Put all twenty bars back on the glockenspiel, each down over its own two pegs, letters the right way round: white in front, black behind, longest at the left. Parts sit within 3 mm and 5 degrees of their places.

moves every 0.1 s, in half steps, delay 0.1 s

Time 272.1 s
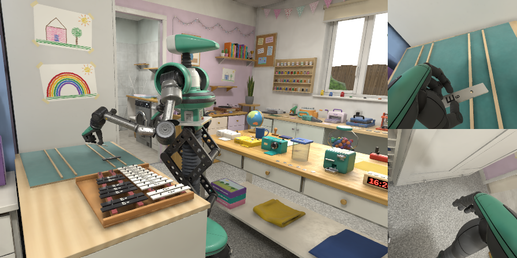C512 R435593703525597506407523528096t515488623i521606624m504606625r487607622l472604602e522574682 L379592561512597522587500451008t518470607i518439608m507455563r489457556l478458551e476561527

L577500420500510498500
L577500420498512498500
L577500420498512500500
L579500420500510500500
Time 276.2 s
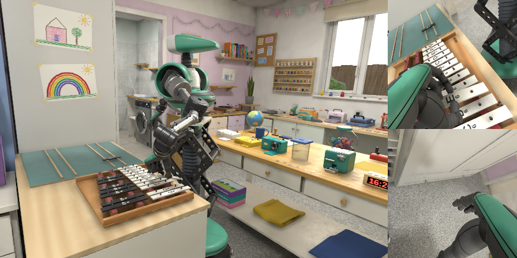C512 R434593699525597506406523524096t515488623i521606624m504606625r487607622l472604602e521574680 L483590460518597514564499423008t518470607i518439608m507455563r489457556l478458551e510532508

B474520555
B475518552
B481514541
B489509524
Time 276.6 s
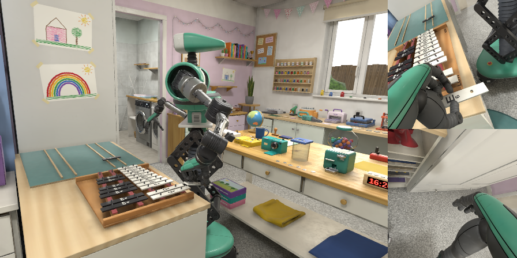C512 R432592677523597511403522510096t515488623i521606624m504606625r487607622l472604602e520574673 L517592448515597517575500434008t518470607i518439608m507455563r489457556l478458551e535532501

hold
hold
hold
hold
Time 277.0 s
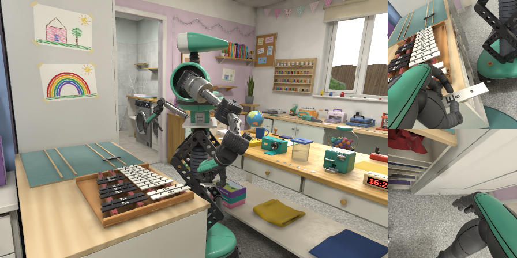C512 R431593675523597511403523507096t515488623i521606624m504606625r487607622l472604602e520574673 L522591448515597517576500436008t518470607i518439608m507455563r489457556l478458551e537532501

hold
hold
hold
hold
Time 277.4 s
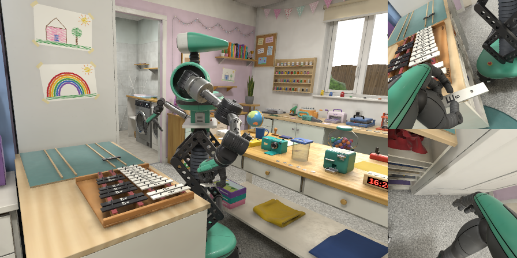C512 R432592674523597511403522507096t515488623i521606624m504606625r487607622l472604602e520574672 L523591448515597517576500435008t518470607i518439608m507455563r489457556l478458551e537532501

L487498505500502498500
L472500509503504496500
L448500516507508493500
L424498524510512492500
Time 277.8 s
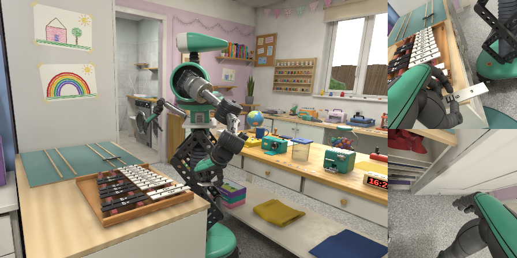C512 R431593675523597511403523507096t515488623i521606624m504606625r487607622l472604602e520574673 L518591449517597518575499434008t518470607i518439608m507455563r489457556l478458551e536533501

L405498528511514488500
L396498530511516486500
L394500532513516486500
L395500534513516486500e451490468
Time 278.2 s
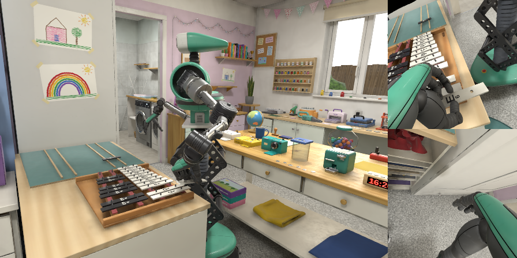C512 R431593675523597511403523507096t515488623i521606624m504606625r487607622l472604602e520574673 L498591455528593524567498426008t518470607i518439608m507455563r489457556l478458551e528536497

L402502531511514488500e452480466
L415506528508512489500e449478467
L439510520505508493500e460486478
L465510511503504496500
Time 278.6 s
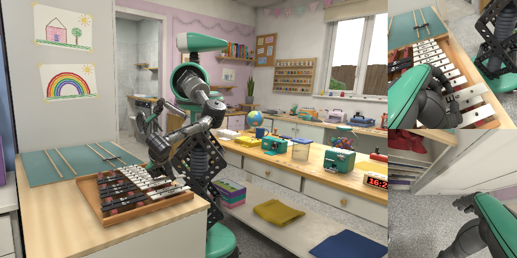C512 R431593675523597511403523507096t515488623i521606624m504606625r487607622l472604602e520574672 L478592462540588527558498419008t518470607i518439608m507455563r489457556l478458551e517532490

L485506503
hold
L502500500
hold
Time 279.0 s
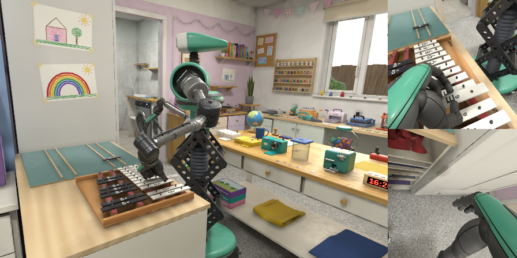C512 R431593674523597511403523507096t515488623i521606624m504606625r487607622l472604602e520574673 L475593462541587527558498418008t518470607i518439608m507455563r489457556l478458551e516532489

L500502500502500500500t499490494
L498512502505500495500
L495524505506498491500e474496489
L495522505e482490488
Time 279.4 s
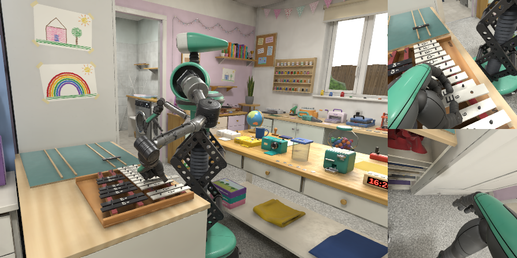C512 R431593675523597511403523507096t515488623i521606624m504606625r487607622l472604602e520574673 L475595463543586529558499418008t517469607i518438609m507455563r489457556l478458551e513532489

L498514502500500498500e489492492
L500510500500500500500
L500510500
hold
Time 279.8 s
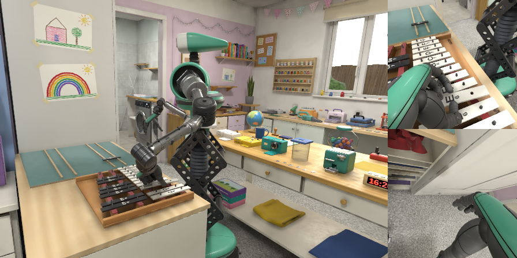C512 R431593675523597511403523507096t515488623i521606624m504606625r487607622l472604602e520574673 L475598463544584530558499419008t516469607i518438609m507455563r489457556l478458551e511531488

L500506500
L500508500
L500510500t500493497i501508496
Lt500498499i500503499
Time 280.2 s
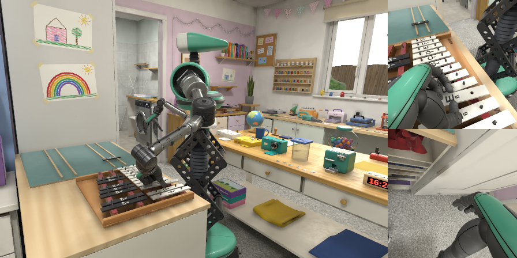C512 R431593675523597511403523507096t515488623i521606624m504606625r487607622l472604602e520574673 L475599463544585530558499419008t517469606i518438609m507455563r489457556l478458551e511531488

Lt500501500i500499500
Lt500502500
Lt499503500i500498500
Lt499503500i500497500
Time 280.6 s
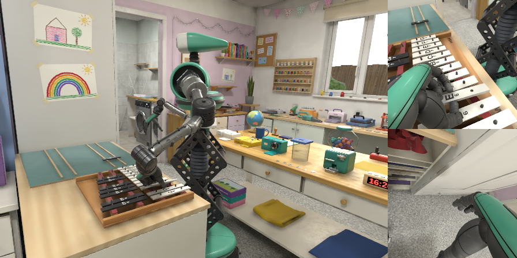C512 R431593675523597511403523507096t515488623i521606624m504606625r487607622l472604602e520575673 L475600463544585530558499419010t517471606i518437609m507455563r489457556l478458551e511531488

Lt499503500i499496500
hold
Lt501501500m500501505r500501504l501502504
Lt501500500i500499499m500502507l500501503
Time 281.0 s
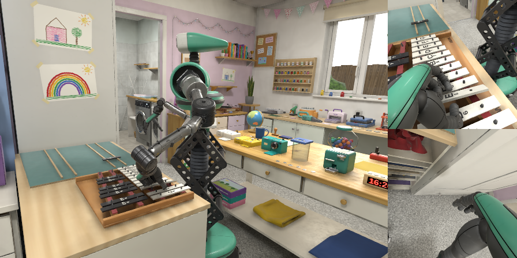C512 R431593675523597511403523507096t515488623i521606624m504606625r487607622l472604602e520574673 L475600463544585530558499419015t516474606i517433609m507455563r490457556l478458551e511531488

Lm500502508r500502507l501502505
Lm500500506r500500504
Lr500500504l500500502
Lr500500503l500500502
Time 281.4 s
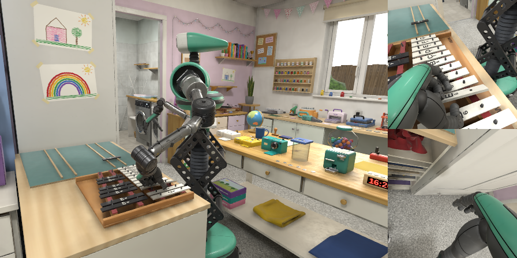C512 R431593675523597511403523507096t515488623i521606624m504606625r487607622l472604602e520574673 L475600463544585530558499419014t517474606i517432608m507457572r490459562l478461556e511531488

Lr500500503
Lr500500503l501501502
Lr500500503l501500501
L502500500l501500501
